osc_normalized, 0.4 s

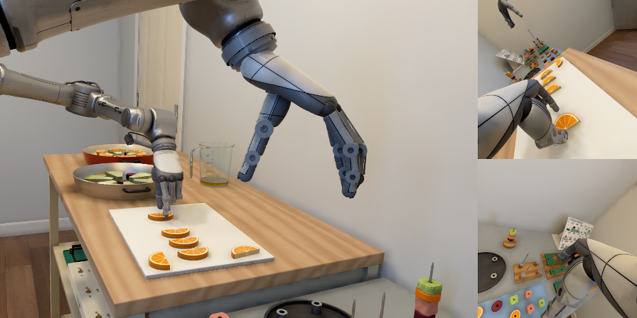R 502 -663 272, 0 0 -100, 71 -71 0, 104, tips 9 -10 133, 25 112 135, 7 113 135, -11 113 131. L 562 -48 41, 0 0 -100, 7 100 0, 25, tips 14 -22 134, 16 -80 135, 7 -47 80, -11 -44 71. Base. Camera 187 -1065 385, 49 85 -19, 87 -49 7

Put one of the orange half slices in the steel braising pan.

[0.000, 0.000, 0.000, 0.000, 0.000, 0.000, -1.00, 0.000, 0.000, 0.000, 0.000, 0.000, 0.000, 0.000, 0.000, 0.000, 0.000, 0.000, 0.000, -0.003, 0.000, -0.073, 0.000, 0.000, 0.000, 0.72, 0.010, -0.037, 0.000, 0.001, 0.044, 0.000, 0.000, 0.000, 0.000, 0.000, 0.000, 0.000, 0.000, 0.000, 0.000]
